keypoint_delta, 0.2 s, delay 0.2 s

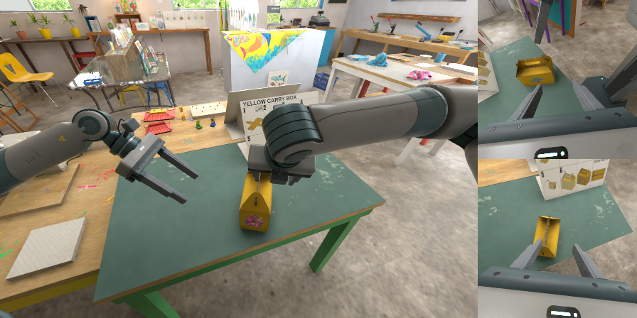R 97 375 361, 9 87 49, 99 0 -17, 80. L -140 395 351, 73 67 -12, -17 0 -99, 80. Base. Head 10 40. Camera 616, 0 65 76, 100 0 0

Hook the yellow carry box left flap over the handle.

done
